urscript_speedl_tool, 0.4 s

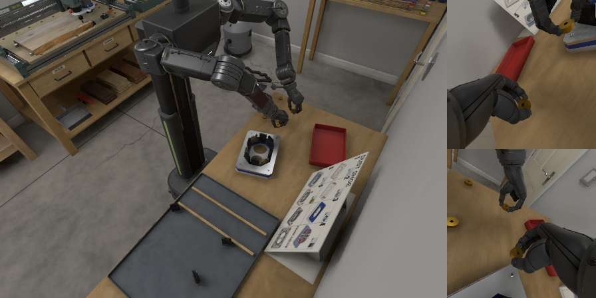R 212 929 890, 1 100 1, 95 -1 33, 16, tips 13 24 104, 19 54 105, 6 51 105, -9 36 47, -18 35 43. L 307 965 1023, 1 100 1, -60 0 80, 16, tips 13 -25 104, 20 -53 105, 4 -54 105, -8 -36 47, -18 -35 42. Base. Camera 1873, -4 78 63, 100 5 0

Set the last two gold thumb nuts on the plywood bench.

speedl(in_tool([0.131, 0.073, 0.118, 0.00, 0.00, 0.26]), a=5) # right
rq_move(253) # right
set_thumb([0.000, 0.000, 0.000]) # right
set_index([0.000, 0.000, 0.000]) # right
set_middle([0.000, 0.000, 0.000]) # right
set_ring([0.000, 0.000, 0.000]) # right
set_little([0.000, 0.000, 0.000]) # right
speedl(in_tool([-0.154, 0.075, 0.042, -0.02, 0.01, 0.39]), a=5) # left
rq_move(250) # left
set_thumb([-0.003, 0.002, 0.002]) # left
set_index([0.000, 0.000, 0.000]) # left
set_middle([0.000, 0.000, 0.000]) # left
set_ring([0.000, 0.000, 0.000]) # left
set_little([0.000, 0.000, 0.000]) # left
set_base([0.000, 0.000, 0.000])
